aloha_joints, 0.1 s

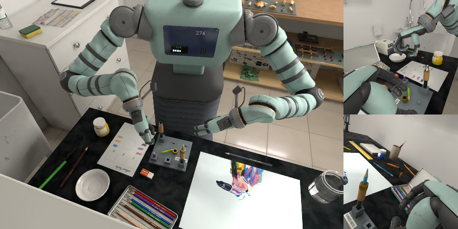R joints 38 49 -33 138 61 -89 94, 429 -89 883, 2 41 -91, 98 17 10, 8, tips 14 24 91, 15 54 91, 5 37 62. L joints 33 50 -27 128 104 -73 48, 361 66 887, -45 -49 -75, -72 69 -1, 34, tips 13 -16 104, 20 -62 106, 6 -63 105. Torso joints 190. Base. Camera 815 15 1457, -65 -8 -75, -12 99 0
[0.579, 0.869, -0.463, 2.236, 1.808, -1.279, 0.838, 0.42, 0.013, -0.016, 0.104, 0.020, -0.062, 0.106, 0.006, -0.063, 0.105, 0.656, 0.863, -0.579, 2.408, 1.070, -1.549, 1.643, 0.10, 0.014, 0.024, 0.091, 0.015, 0.054, 0.091, 0.005, 0.037, 0.062, 0.190, 0.000, 0.000, 0.000]

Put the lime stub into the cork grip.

[0.548, 0.887, -0.440, 2.202, 1.892, -1.266, 0.781, 0.42, 0.013, -0.016, 0.104, 0.020, -0.063, 0.106, 0.006, -0.063, 0.105, 0.831, 0.766, -0.730, 2.413, 1.121, -1.843, 1.793, 0.10, 0.014, 0.025, 0.090, 0.015, 0.052, 0.090, 0.006, 0.037, 0.063, 0.190, 0.000, 0.000, 0.000]
